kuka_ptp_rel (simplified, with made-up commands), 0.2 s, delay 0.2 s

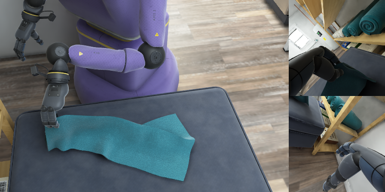R joints 6 16 -35 132 -19 -81 37, 422 -131 517, 0 0 -100, 100 0 0, 83, tips 17 -11 104, 26 92 107, 7 92 107. L joints 44 21 -38 106 -24 -91 68, 647 243 589, 27 20 -94, -78 -53 -34, 0, tips 18 -28 105, 26 -44 107, 7 -44 107. Torso joints 76. Camera 923 760 1341, -53 -36 -77, -57 82 0

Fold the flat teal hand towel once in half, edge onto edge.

L: PTP_REL {A1 2.79, A2 1.36, A3 0.96, A4 -3.61, A5 2.94, A6 2.62, A7 -0.82}
L: GRIP(0.0)
